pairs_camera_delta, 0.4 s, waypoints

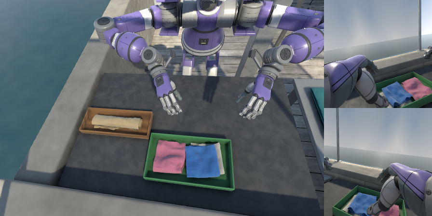R 69 -17 692, 57 70 43, -13 59 -79, 76, tips 15 2 125, 21 92 126, 4 92 125, -13 93 122. L 304 -5 657, -44 66 61, 18 -60 78, 74, tips 15 -2 124, 21 -91 126, 4 -92 126, -13 -93 122. Base. Camera 1647, -11 -52 -85

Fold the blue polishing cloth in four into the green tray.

R: position x=-1 y=-2 z=-2 rotation rx=+0.0 ry=+0.0 rz=-0.1 grip=+4 thumb thumb_x=+0 thumb_y=-2 thumb_z=+0 index index_x=+0 index_y=+2 index_z=+0 middle middle_x=+0 middle_y=+2 middle_z=+0 ring ring_x=+0 ring_y=+2 ring_z=+0 | L: position x=+2 y=-3 z=-2 rotation rx=+0.1 ry=+0.0 rz=+0.0 grip=+5 thumb thumb_x=+0 thumb_y=+3 thumb_z=+0 index index_x=+0 index_y=-2 index_z=+0 middle middle_x=+0 middle_y=-3 middle_z=+0 ring ring_x=+0 ring_y=-3 ring_z=+0 | base forward=+0 left=+0 turn_left=+0.0
